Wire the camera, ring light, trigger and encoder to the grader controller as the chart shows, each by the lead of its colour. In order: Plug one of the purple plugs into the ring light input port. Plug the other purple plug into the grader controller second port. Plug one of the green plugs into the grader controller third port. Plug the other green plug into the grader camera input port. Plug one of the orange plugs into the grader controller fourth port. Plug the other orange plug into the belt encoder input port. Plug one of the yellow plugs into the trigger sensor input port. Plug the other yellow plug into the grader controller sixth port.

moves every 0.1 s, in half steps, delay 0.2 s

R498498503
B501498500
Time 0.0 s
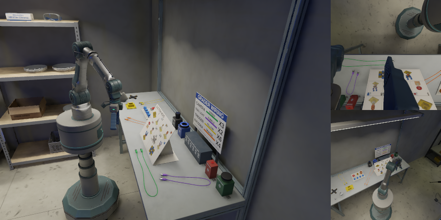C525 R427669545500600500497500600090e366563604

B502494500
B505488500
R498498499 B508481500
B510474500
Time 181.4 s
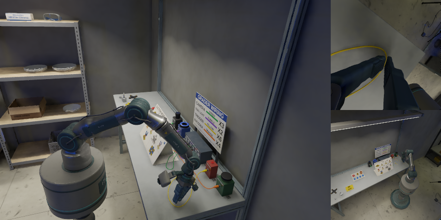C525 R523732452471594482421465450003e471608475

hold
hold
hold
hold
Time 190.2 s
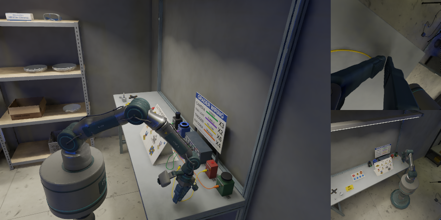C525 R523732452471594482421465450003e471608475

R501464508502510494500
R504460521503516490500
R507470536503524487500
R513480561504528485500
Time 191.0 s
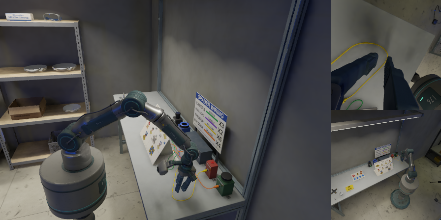C525 R527724466479597491407478472021e467601478

R520494592508534499500
R518496593509534502500
R518498593509534505500
R517496592508534509500
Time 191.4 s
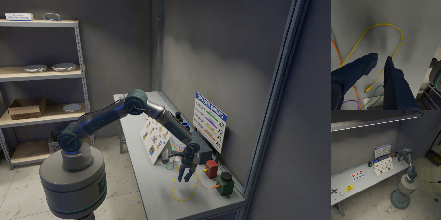C525 R531723485481598501402481495021e468602485

R515496591507534513500
R512494588508532516500
R509494586506530518500
R505494581506528518500
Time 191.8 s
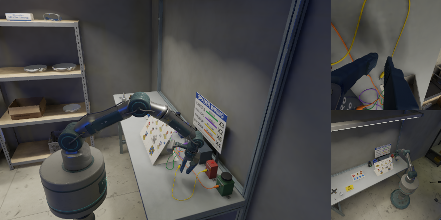C525 R535723504475596511405473518021e471607492

R500496574505526517500
R491508559504518514500
R485518544503512510500
R489518524503506505500
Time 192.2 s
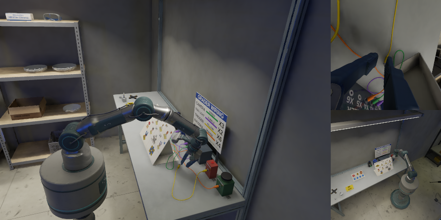C525 R537722520466592520415461535021e475616498

R494506511
hold
hold
hold
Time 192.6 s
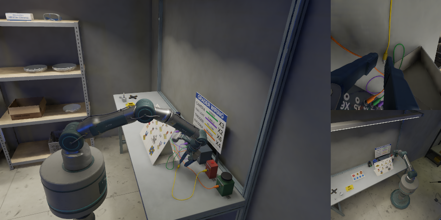C525 R535726525463590522418458537021e477620500

hold
R497498498
R498498496
hold
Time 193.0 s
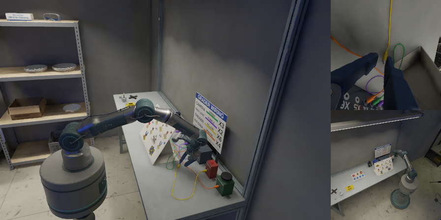C525 R535725525464590522417458537021e477620500

hold
hold
hold
hold
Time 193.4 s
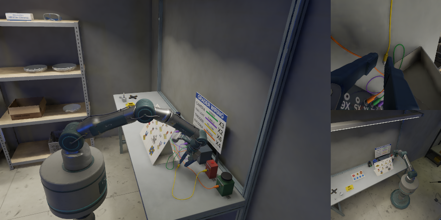C525 R535726525464590522417458537021e477620500

hold
hold
hold
hold
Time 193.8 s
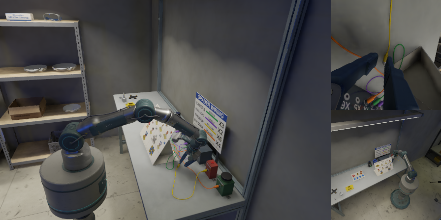C525 R535726525464590522417458537021e477620500

hold
hold
hold
hold
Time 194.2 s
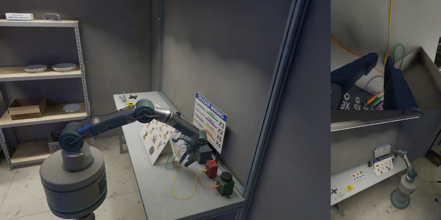C525 R535726525464590522417458537021e477620500

hold
hold
hold
hold
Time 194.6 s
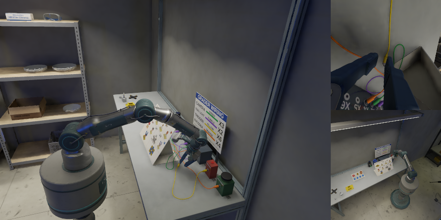C525 R535726525464590522417458537021e477620500

hold
hold
hold
hold
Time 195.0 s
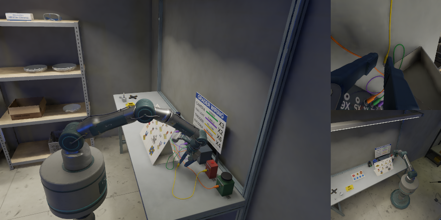C525 R535726525464590522417458537021e477620500

hold
hold
hold
hold
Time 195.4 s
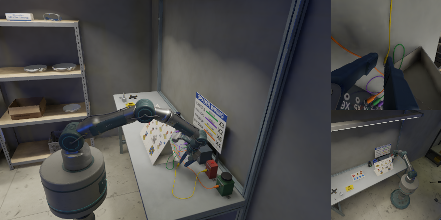C525 R535726525464590522417458537021e477620500

hold
hold
hold
hold
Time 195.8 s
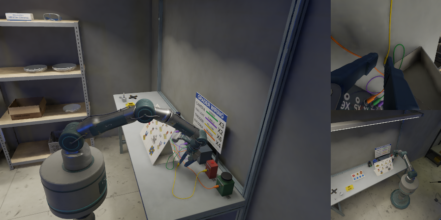C525 R535726525464590522417458537021e477620500

hold
hold
hold
hold
